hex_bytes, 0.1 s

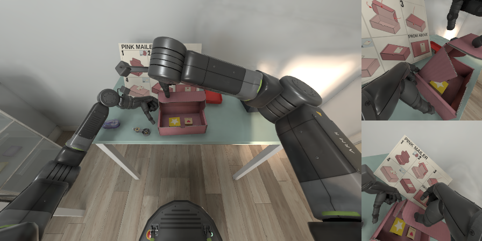R -50 284 386, -1 98 21, -6 -21 98, 23, tips 15 21 124, 15 75 125, 7 44 74, -10 40 66, -22 39 59. L -105 437 402, 65 71 -28, -40 0 -92, 72, tips 15 12 123, 15 -106 124, 6 -44 74, -10 -41 66, -21 -39 60. Base. Head 0 42. Camera 1269, 0 77 63, 100 0 0

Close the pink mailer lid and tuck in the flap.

7FB7918807DB7EF7FABA3800800800800800800800800800800800800800800800800800800800800800418800800800800800800800800800800800800800800800800800800800800
